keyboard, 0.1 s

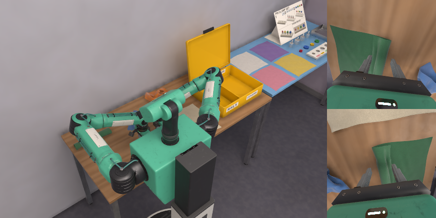R -39 1464 1395, 0 100 0, 61 0 -79, 61. L -143 1466 1310, 0 100 1, -61 -1 79, 56. Base. Camera 1519, -1 67 74, 100 1 0

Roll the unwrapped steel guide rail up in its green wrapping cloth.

R> f3 L> f5
